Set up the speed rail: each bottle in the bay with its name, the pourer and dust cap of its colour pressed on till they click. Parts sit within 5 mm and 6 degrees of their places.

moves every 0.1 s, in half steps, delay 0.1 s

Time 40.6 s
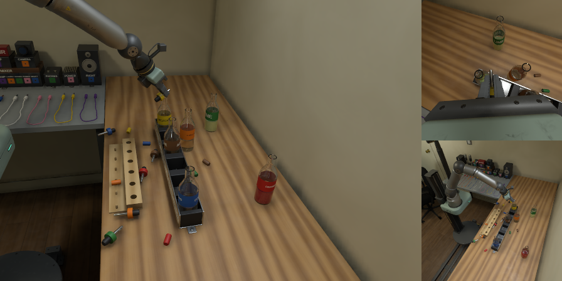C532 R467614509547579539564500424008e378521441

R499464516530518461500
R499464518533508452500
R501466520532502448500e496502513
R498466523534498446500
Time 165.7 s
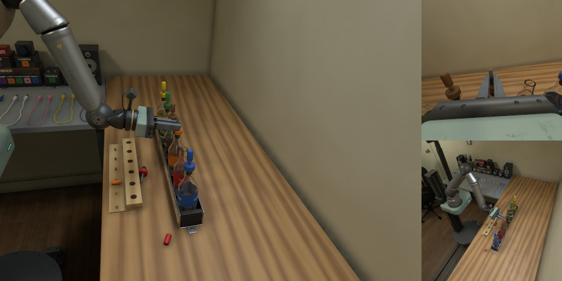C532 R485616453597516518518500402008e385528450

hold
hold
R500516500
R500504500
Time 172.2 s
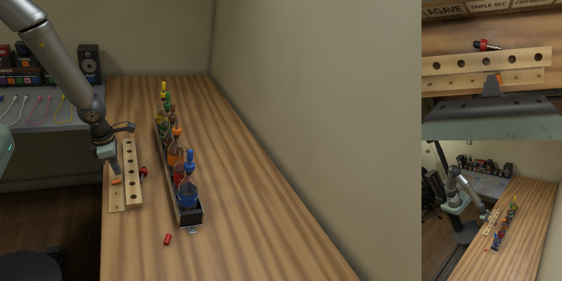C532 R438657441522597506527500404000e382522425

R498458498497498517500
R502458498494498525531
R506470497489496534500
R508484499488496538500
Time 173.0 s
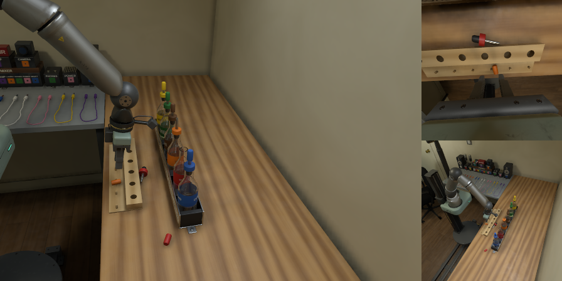C532 R439648440485599496530500405031e386525424

hold
hold
R500502498
hold
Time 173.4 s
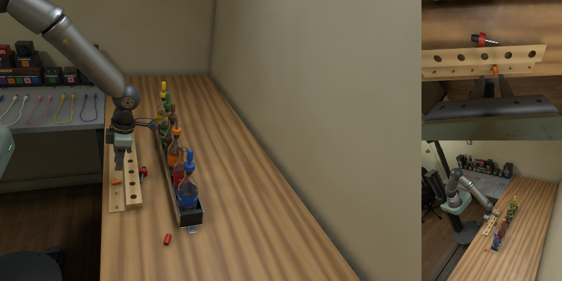C532 R438649440484599494531500405031e388526425

hold
hold
R497490496501502496500
R492482489503504491500
R487478482506504487500
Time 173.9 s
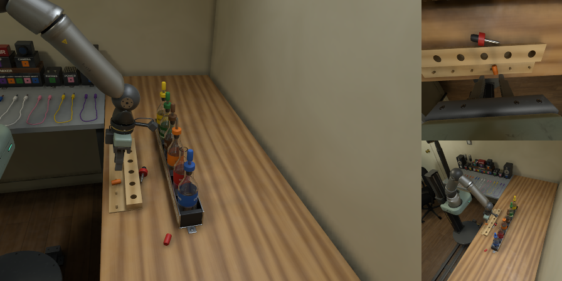C532 R438648439485599495530500405031e387525425

R487480480505504483469
R487488480505504483500
R489496483504502487500
R494504489503502493500
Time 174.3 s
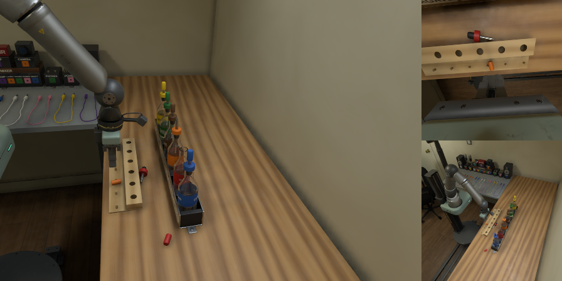C532 R435644435497600499527500404000e378519422

R498508498
R500506500500500498500
hold
R500500500
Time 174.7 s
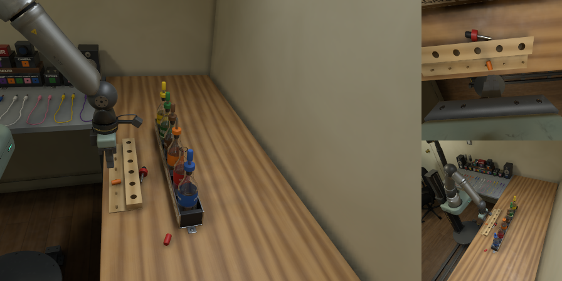C532 R435646434500600500527500404000e377518421

hold
hold
hold
R500516500
R500532500
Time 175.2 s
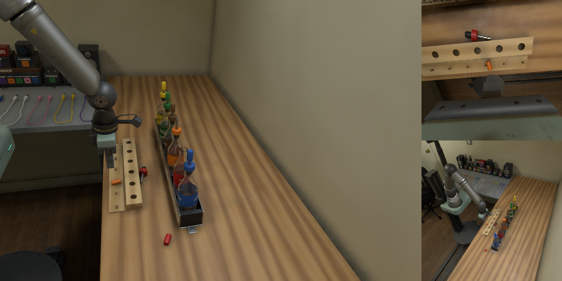C532 R435646434500600500527500404000e377518421

R500546500500500502500
R500554500
R500548500
R498534500
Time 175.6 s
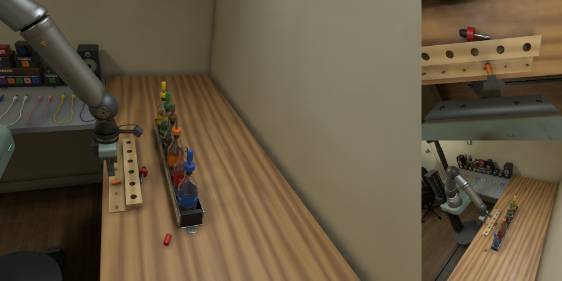C532 R435655434500600500527501404000e383523421

R500524500
R500518500
R500510500
hold
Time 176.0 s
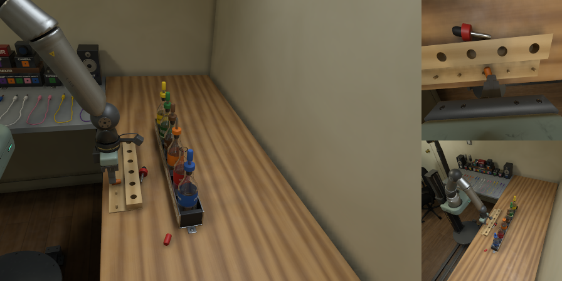C532 R435661434500600500527501404000e388526422

R495502505
R491502509
R490504512
R488504514
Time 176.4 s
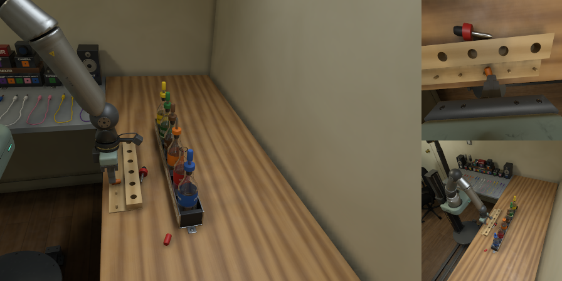C532 R434661434500600500526500404000e387526423

R488504514
R488504514
R488504516
R488506516
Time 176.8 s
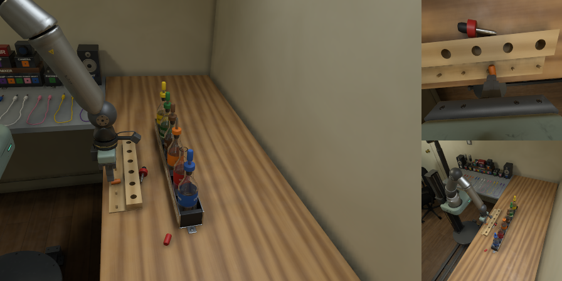C532 R432661436500600500526500403000e386525424

R494508511
R497500505
R498496502
R500488500
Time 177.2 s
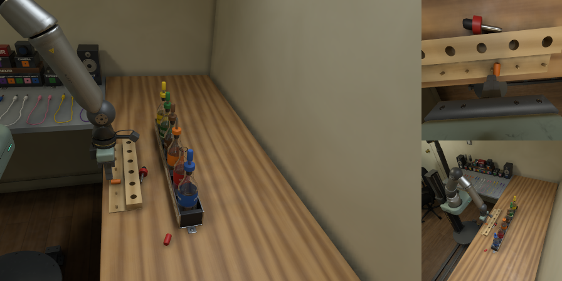C532 R431661438500600500527500404000e386525425

R500482500500500500500
R500480502
R504470501498498502500
R510458500497494507500
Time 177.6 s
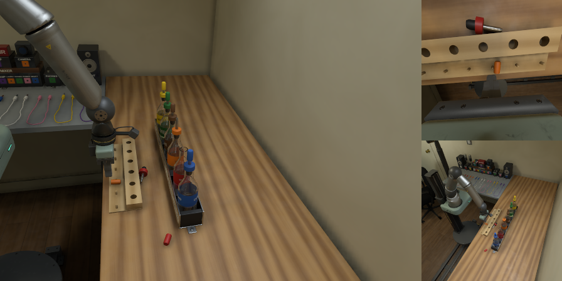C532 R431658439500600500527500404000e384523425

R517456503496488513500
R521462505495484517531e509506491
R521478505495482517500
R518492501494484515500
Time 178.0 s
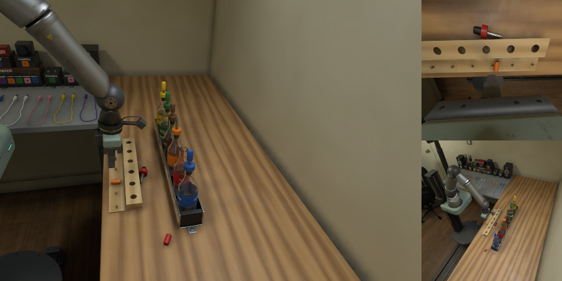C532 R434649439491600497535500406000e382522424

R510504500496490511500
R504510499
hold
R500504500
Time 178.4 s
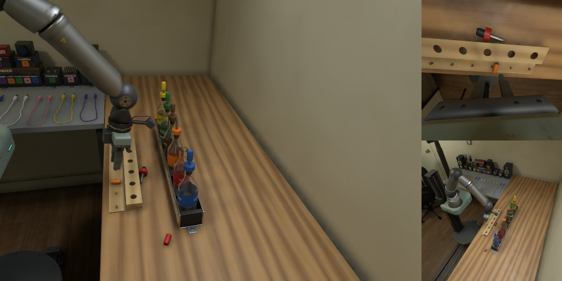C532 R436649440484598493542500409031e387525424

R500502500
hold
hold
R501490496501504496500
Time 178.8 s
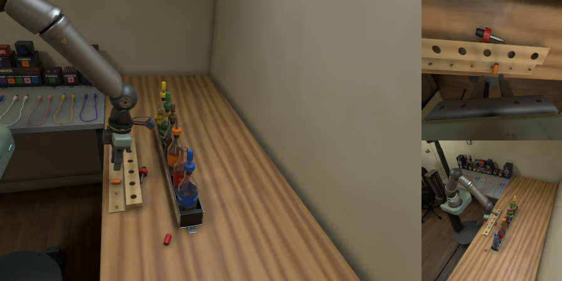C532 R436649440484598493542500409031e387526424

R503482491505508491500
R502478488506514485500
R502480488505518483469
R502486486506516485500
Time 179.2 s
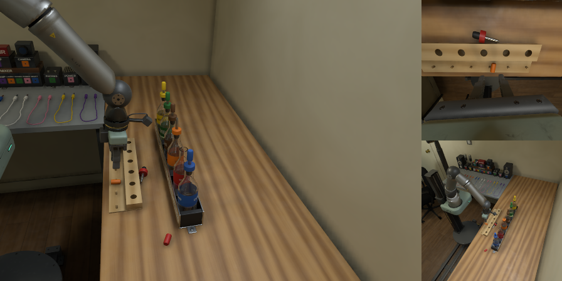C532 R437646438492600497535500406029e383522423

R504496487504512487500
R503504493503508491500
R500508498
R500508500
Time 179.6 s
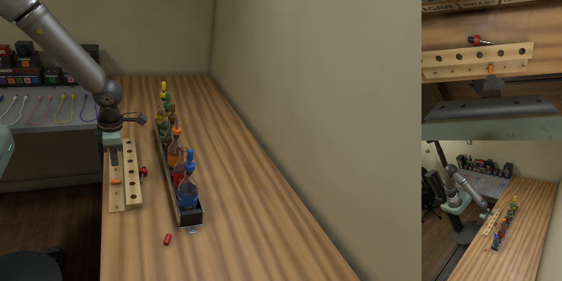C532 R437645435500600500527500404000e378519421

hold
hold
hold
hold
R504514499
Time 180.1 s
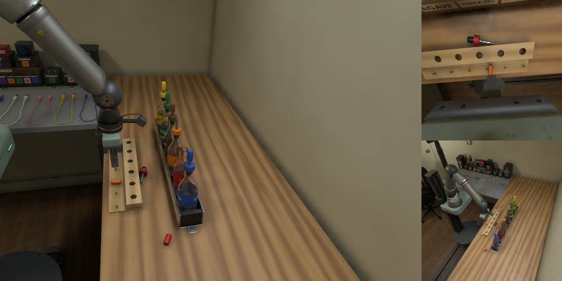C532 R437646435500600500527500404000e379520421

R506530501
R506546501
R504554501
R502548500
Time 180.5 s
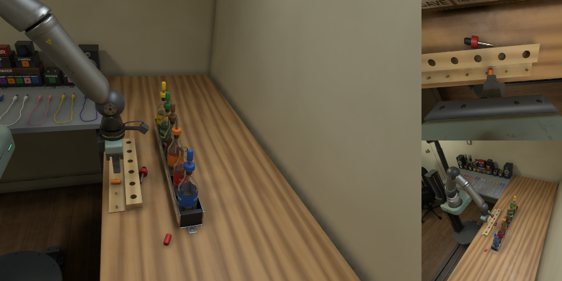C532 R439653436500600500527500404000e383523422

R500534500
R500524500500500498500
R500518500
R500510500
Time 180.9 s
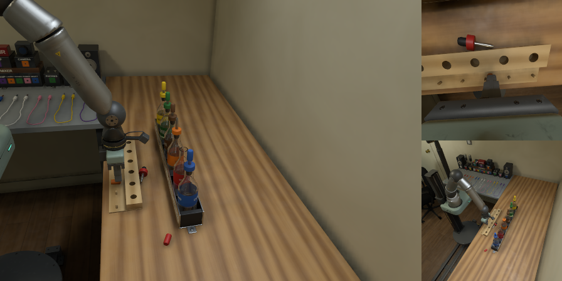C532 R439661436500600500527500404000e389527423

hold
R499502506
R498502512
R496502515
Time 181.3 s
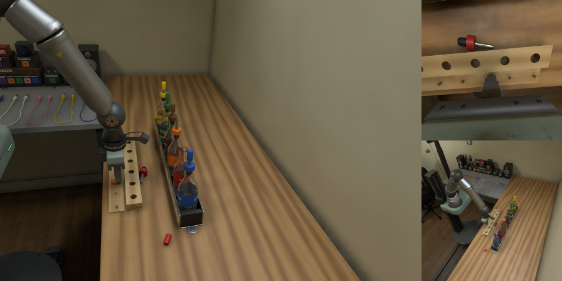C532 R439661436501600500527500404000e389528423

R497504517
R499502516
R499504518
R500504510
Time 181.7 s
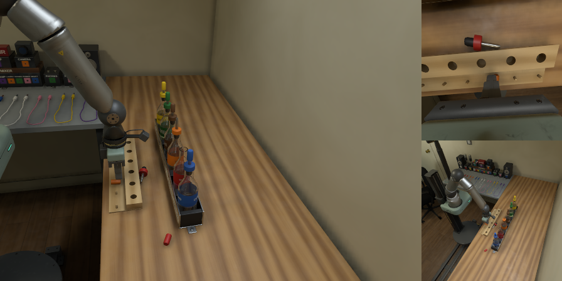C532 R438661440500600500527499404000e389527425

R500498502
R500492500
R500486500
R500482500
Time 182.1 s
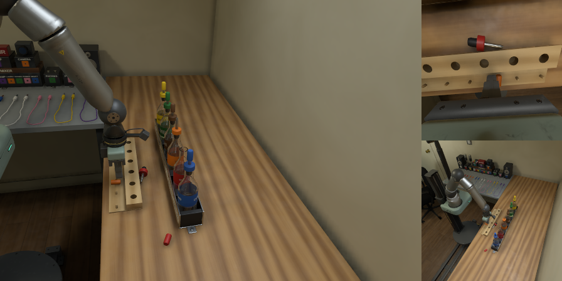C532 R438660441500600500527500404000e389527426

R500480500
R502470500498502502500
R502460498499506506500
R504458497498510512500
